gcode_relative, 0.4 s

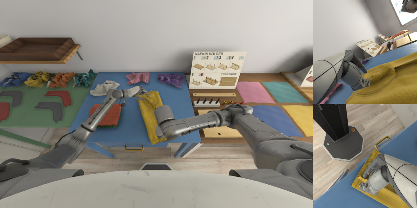R 355 -85 824, 20 -62 -76, -23 73 -65, 10, tips 16 32 134, 17 69 136, 7 47 78, -11 43 71. L 634 83 836, 17 -53 -83, -48 69 -54, 10, tips 15 -32 135, 17 -69 135, 7 -47 79, -11 -43 71. Base. Head 0 54. Camera 128 1 1449, 58 0 -81, 0 -100 0

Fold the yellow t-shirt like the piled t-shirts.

T1 G91 G1 X1.1 Y5.8 Z19.3 A11.0 B2.5 C-2.0 S13.9
T1 M100 (thumb) -0.5 -3.2 0.1
T1 M100 (index) -0.4 3.1 0.1
T1 M100 (middle) 0.3 -0.1 1.4
T2 G91 G1 X-3.8 Y10.8 Z15.2 A4.6 B1.1 C-0.4 S14.7
T2 M100 (thumb) -0.5 3.0 0.0
T2 M100 (index) -0.6 -2.9 0.1
